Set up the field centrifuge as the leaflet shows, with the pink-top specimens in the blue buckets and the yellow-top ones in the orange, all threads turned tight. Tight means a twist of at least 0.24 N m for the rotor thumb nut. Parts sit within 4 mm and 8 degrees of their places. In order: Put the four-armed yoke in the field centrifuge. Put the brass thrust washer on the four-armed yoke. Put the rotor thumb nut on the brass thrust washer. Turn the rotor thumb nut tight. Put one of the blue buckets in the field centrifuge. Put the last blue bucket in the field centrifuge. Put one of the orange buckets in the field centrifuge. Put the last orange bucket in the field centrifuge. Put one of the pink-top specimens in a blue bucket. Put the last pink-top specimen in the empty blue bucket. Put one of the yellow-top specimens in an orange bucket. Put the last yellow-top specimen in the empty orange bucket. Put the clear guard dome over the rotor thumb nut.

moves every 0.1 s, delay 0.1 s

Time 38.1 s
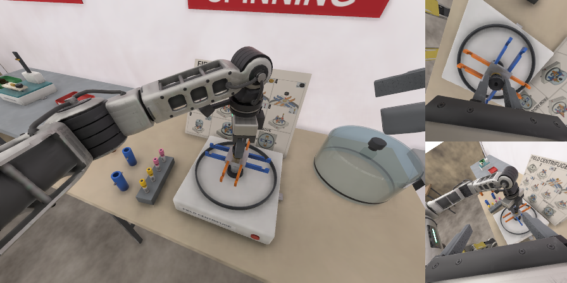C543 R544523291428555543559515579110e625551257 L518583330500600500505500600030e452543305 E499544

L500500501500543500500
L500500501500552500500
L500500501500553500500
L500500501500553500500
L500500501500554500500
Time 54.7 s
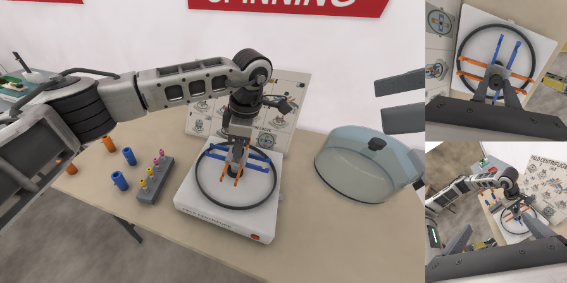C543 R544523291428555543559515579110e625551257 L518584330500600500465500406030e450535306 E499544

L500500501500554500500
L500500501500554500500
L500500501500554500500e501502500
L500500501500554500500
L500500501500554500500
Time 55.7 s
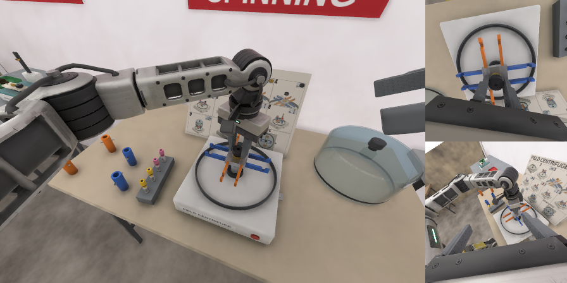C543 R544523291428555543559515579110e625551257 L518584330500600500432500574030e450534306 E499544

L500500501500511500500
hold
hold
L500500501500500500512
hold
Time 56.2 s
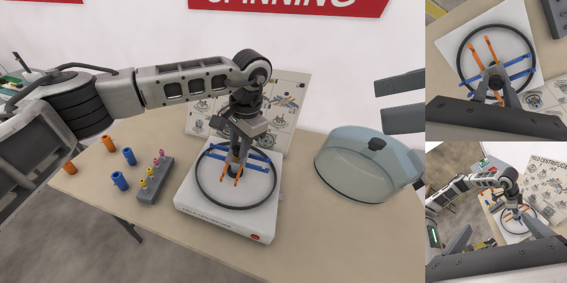C543 R544523291428555543559515579110e625551257 L518584330500600500447500585032e450533306 E499544

hold
hold
L500500499500496500500
L500500499500477500500
L500500500500457500500
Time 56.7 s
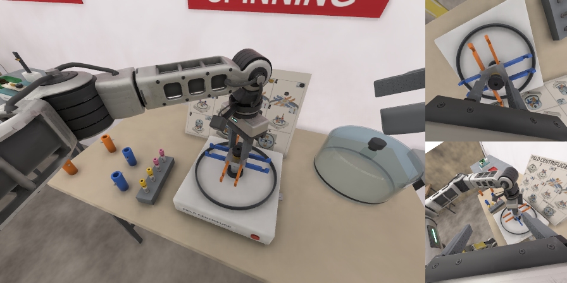C543 R544523291428555543559515579110e625551257 L518584330500600500442500581042e450533306 E499544

L500500500500448500500
L500500500500446500500
L500500500500446500500
L500500500500446500500
L500500500500446500500e502506500
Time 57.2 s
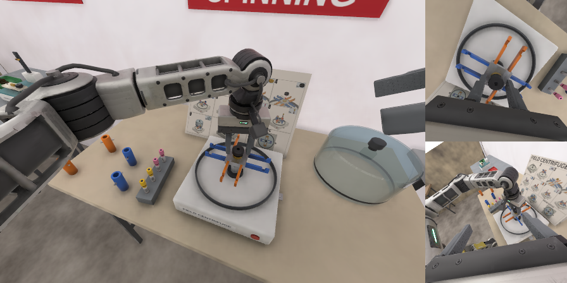C543 R544523291428555543559515579110e625551257 L518584330500600500400500496042e450534306 E499544

L500500500500446500500
L500500500500446500500
L500500500500446500500
L500500500500446500500
L500500500500446500500
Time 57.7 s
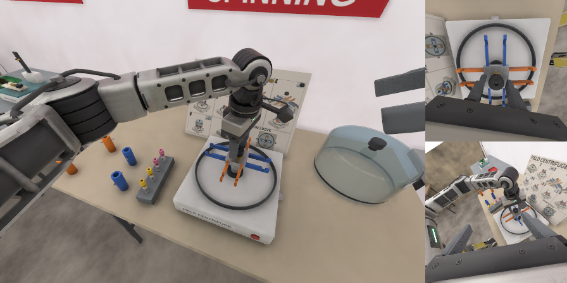C543 R544523291428555543559515579110e625551257 L518584330500600500452500413042e450535306 E499544

L500500500500446500500
L500500500500446500500
L500500500501446500500
L500500500500446500500
L500500500500446500500
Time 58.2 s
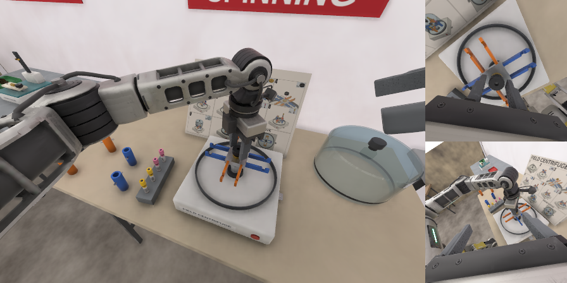C543 R544523291428555543559515579110e625551257 L518584330500600500558500419042e450537306 E499544

L500500500500446500500
L501500500500446500500
L500500500500446500500e501508499
L500500500500446500500
L500500500500446500500
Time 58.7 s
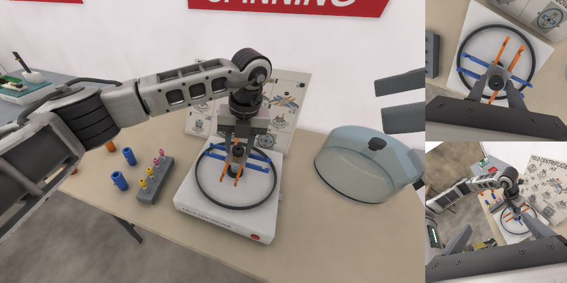C543 R544523291428555543559515579110e625551257 L518584330500600500600500497042e450539306 E499544

L500500500500446501500
L500500500500446500500
L500500500500446500500
L500501500500446500500
L500500500500446500500
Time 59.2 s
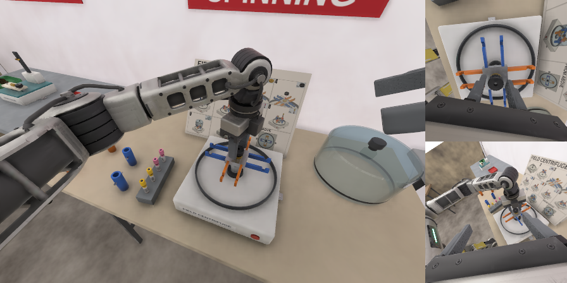C543 R544523291428555543559515579110e625551257 L518584331500600500554500584042e451541305 E499544

L500500500500450500500
L500500500500469500500
L500500500500489500500
hold
hold
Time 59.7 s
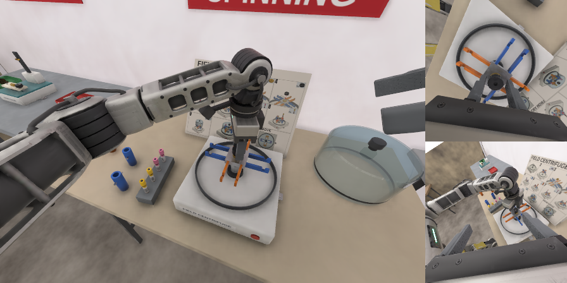C543 R544523291428555543559515579110e625551257 L518584331500600500498500600042e452543305 E499544

L500500500500500500460
L500500500500500500460
L500500501500500500469
hold
L500500501500504500500
L500500501500523500500
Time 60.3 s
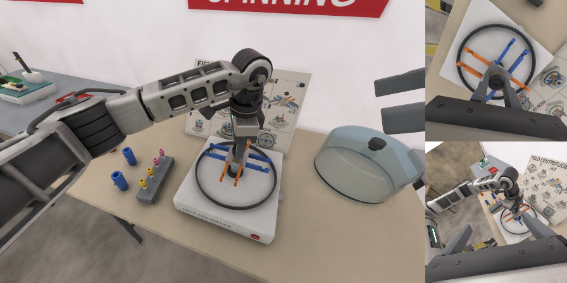C543 R544523291428555543559515579110e625551257 L518584330500600500499500600030e452543305 E499544

L500500501500543500500
L500500501500552500500
L500500501500554500500
L500500501500555500500
L500500501500555500500
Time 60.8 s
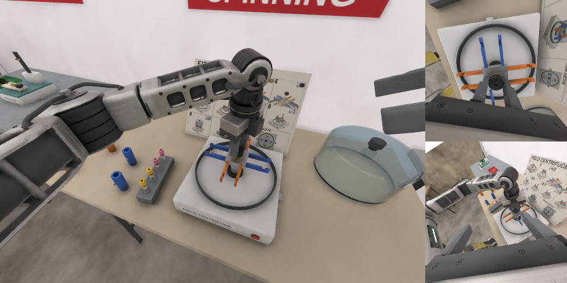C543 R544523291428555543559515579110e625551257 L518584330500600500573500568030e451540305 E499544

L500500501500555500500
L500500501500555500500
L500500501500554500500
L500500501500554500500
L500500501500555500500e500500500
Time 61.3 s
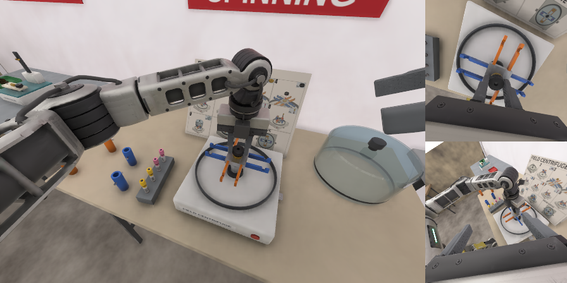C543 R544523291428555543559515579110e625551257 L518584330500600500596500473030e450538306 E499544

L500500501500555500500
L500500501500555500500
L500500501500555500500
L500500501500554500500
L500500501500554500500
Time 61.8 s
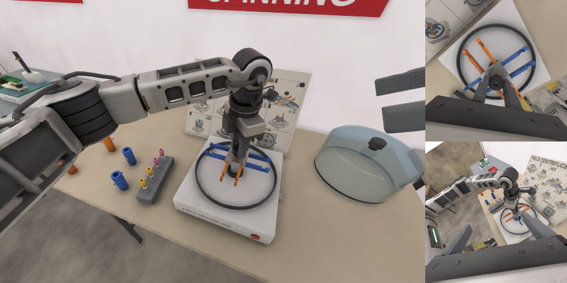C543 R544522291428555543559515579110e625550257 L518584330500600500516500401030e450536306 E499544

L500500501500554500500
L500500501500555500500
L500500501500555500500
L500500501500554500500
L500500501500554500500
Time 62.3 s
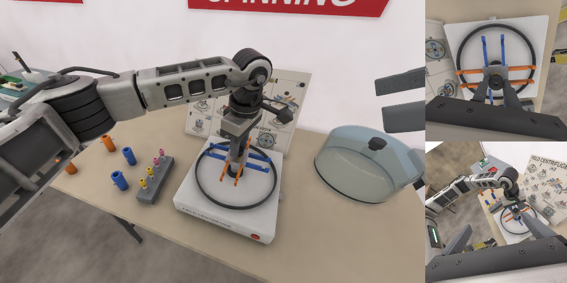C543 R544522291428555543559515579110e625550257 L518584330500600500431500428030e450535306 E499544

L500500501500555500500
L500500501500555500500
L500500501500554500500
L500500501500554500500
L500500501500554500500
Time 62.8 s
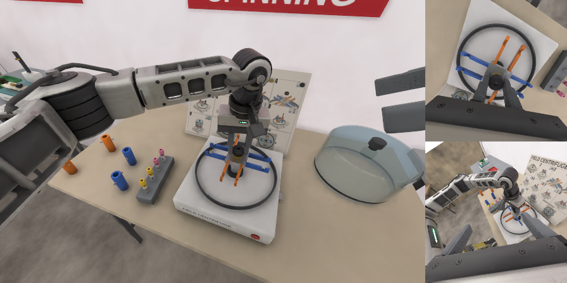C543 R544522291428555543559515579110e625551257 L518584330500600500405500531030e450533306 E499544

L500500501500554500500
L500500501500551500500
L500500501500532500500
L500500501500511500500
hold
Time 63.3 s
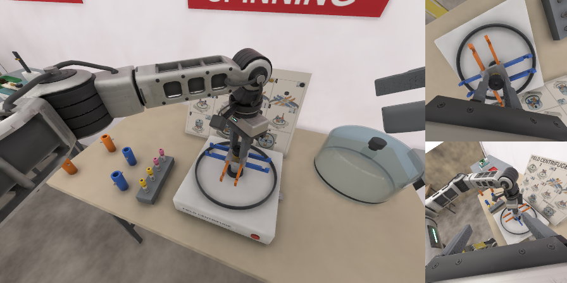C543 R544522291428555543559515579110e625551257 L518584330500600500447500585030e450532306 E499544

hold
L500500501500500500512
hold
hold
hold
L500500499500488500500
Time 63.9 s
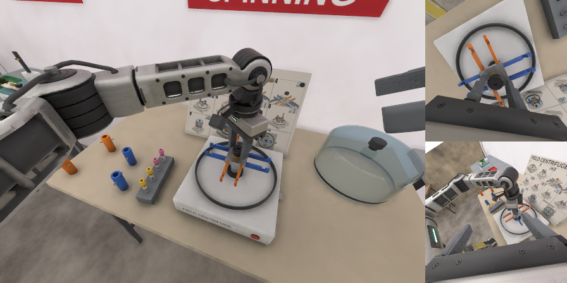C543 R544522291428555543559515579110e625550257 L518584331500600500447500585042e450532306 E499544

L500500499500466500500
L500500500500451500500
L500500500500446500500e502506500
L500500500500446500500
L500500500500446500500
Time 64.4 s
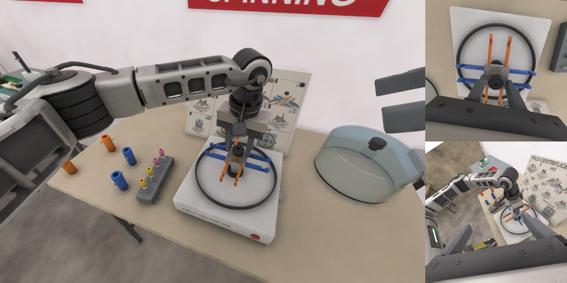C543 R544522291428555543559515579110e625551257 L518584330500600500404500526042e450534306 E499544

L500501500500446500500
L500501500500446500500
L500500500500446500500
L500499500500446500500
L500500500500446500500
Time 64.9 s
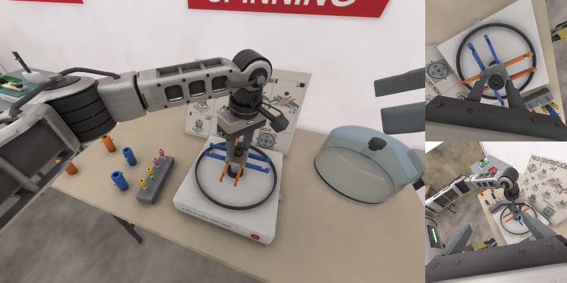C543 R544523291428555543559515579110e625551257 L518584331500600500421500439042e450535306 E499544

L500500500500446500500
L500500500500446500500
L500500500500446500500
L500500500500446500500
L500500500500446500500
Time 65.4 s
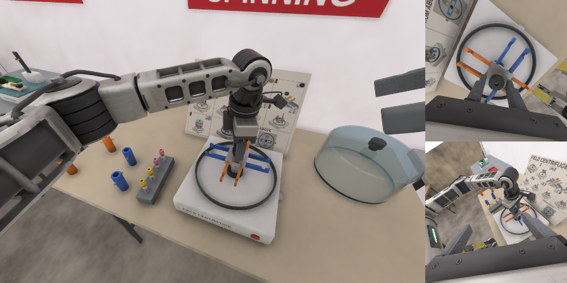C543 R544523291428555543559515579110e625551257 L518584331500600500521500402042e450536306 E499544

L500500500500446500500
L500500500500446500500e502506500
L500500500500446500500
L500500499500446500500
L500500500500446501500
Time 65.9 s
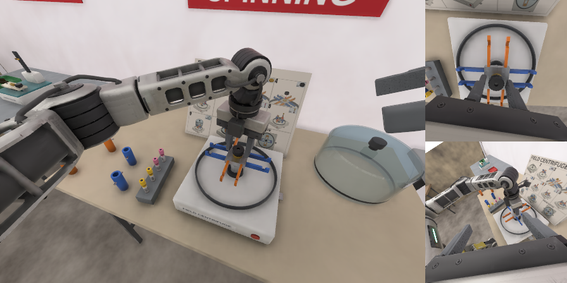C543 R544522291428555543559515579110e625550257 L518584331500600500591499458042e450538306 E499544

L500500500500446501500
L501500500500447500500
L500500500500447500500
L500500500500446500500
L500500500500446500500e502507499
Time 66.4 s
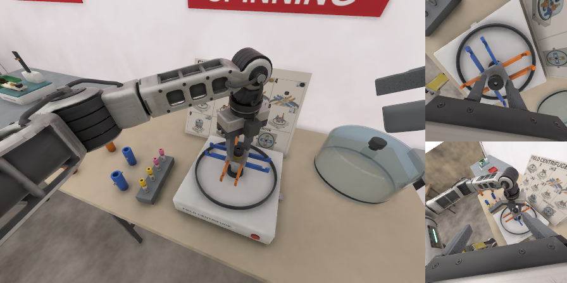C543 R544522291428555543559515579110e625550257 L518584330500600500583500555042e451539305 E499544

L500500500500446500500
L500501500500446500500
L500500500500458500500
L500500500500480500500
L500500500500495500500
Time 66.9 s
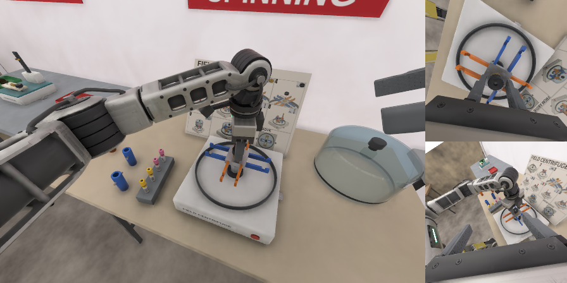C543 R544523291428555543559515579110e625551257 L518584330500600500503500600042e451542305 E499544

hold
hold
L500500500500500500460
L500500500500500500460
L500500500500500500465
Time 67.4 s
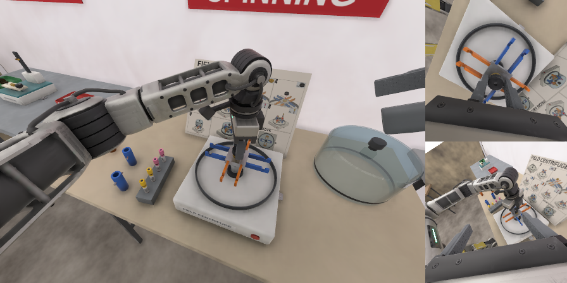C543 R544522291428555543559515579110e625551257 L518584330500600500498500600031e451543305 E499544

hold
L500500501500511500500
L500500501500530500500
L500500501500543500500
L500500501500547500500
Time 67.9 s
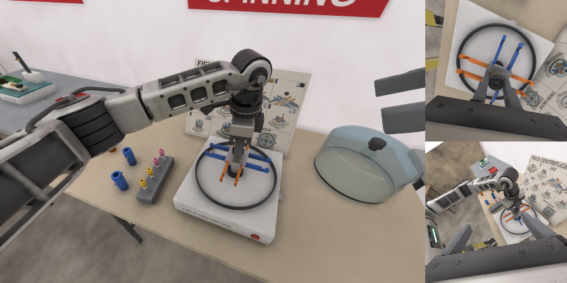C543 R544522291428555543559515579110e625551257 L518584330500600500536500593030e451541305 E499544

L500500501500548500500
L500500501500548500500
L500500501500548500500
L500500501500548500500
L500500501500548500500
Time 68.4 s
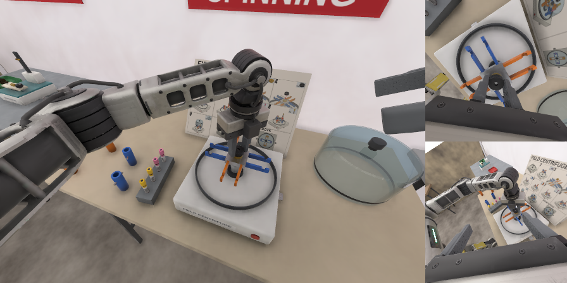C543 R544522291428555543559515579110e625551257 L518584330500600500592500538030e451539305 E499544

L500500501500548500500
L500500501500545500500
L500500501500539500500
L500500501500532500500
L500500501500525500500
